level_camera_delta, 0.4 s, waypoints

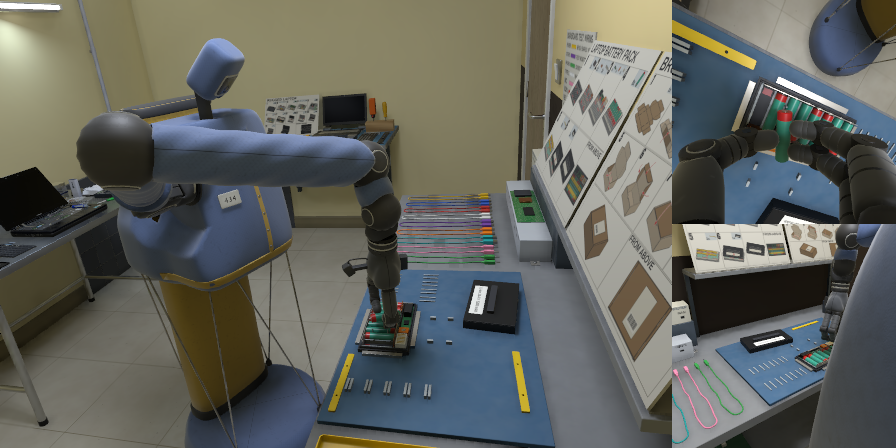R 49 584 919, -2 99 15, -11 -15 98, 10, tips 0 -17 159, 15 15 160, -15 15 161. Base. Camera 1454, -4 36 93, 99 10 0

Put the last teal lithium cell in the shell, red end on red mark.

R480513470502539500490t500507497i500495498m500495497 B500500500
